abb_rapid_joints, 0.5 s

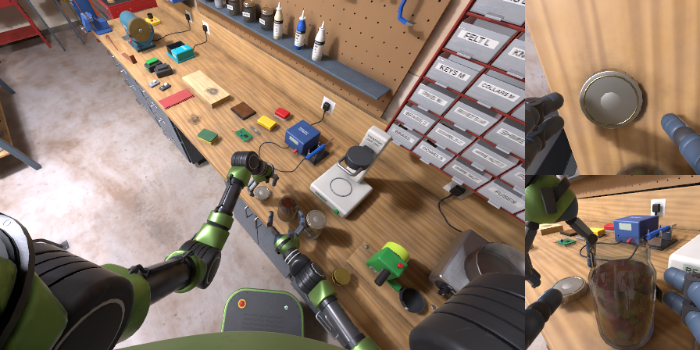R joints -32 -30 102 140 -16 -47, 431 -60 93, 99 4 -15, 4 -100 0, 93, tips 0 -55 145, 12 54 146, -12 54 146. L joints -15 14 86 28 -73 132, 566 39 56, -2 2 -100, 48 -88 -2, 89, tips 0 54 146, 12 -52 147, -12 -52 147. Torso joints 773. Camera 103 5 866, 55 4 -84, 8 -100 0
T_ROB_R: MoveAbsJ [-32.2,-30.3,101.6,139.9,-15.8,-46.7], vmax, fine, tool0;
T_ROB_R: g_MoveTo 92.5;
T_ROB_R: Set_thumb [0.0,-55.2,145.4];
T_ROB_R: Set_index [11.5,54.4,146.5];
T_ROB_R: Set_middle [-11.5,54.4,146.5];
T_ROB_L: MoveAbsJ [-15.1,13.9,86.0,28.3,-73.2,132.0], vmax, fine, tool0;
T_ROB_L: g_MoveTo 89.2;
T_ROB_L: Set_thumb [0.0,54.0,145.7];
T_ROB_L: Set_index [11.5,-52.3,146.9];
T_ROB_L: Set_middle [-11.5,-52.3,146.9];
Set_torso [772.6];

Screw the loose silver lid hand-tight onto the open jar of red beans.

T_ROB_R: MoveAbsJ [-29.8,-23.4,92.2,153.7,-17.0,-60.4], vmax, fine, tool0;
T_ROB_R: g_MoveTo 92.7;
T_ROB_R: Set_thumb [0.0,-54.8,145.5];
T_ROB_R: Set_index [11.5,55.1,146.4];
T_ROB_R: Set_middle [-11.5,55.1,146.4];
T_ROB_L: MoveAbsJ [-14.7,13.9,79.8,30.1,-68.8,127.0], vmax, fine, tool0;
T_ROB_L: g_MoveTo 89.5;
T_ROB_L: Set_thumb [0.0,54.0,145.8];
T_ROB_L: Set_index [11.5,-53.1,146.7];
T_ROB_L: Set_middle [-11.5,-53.1,146.7];
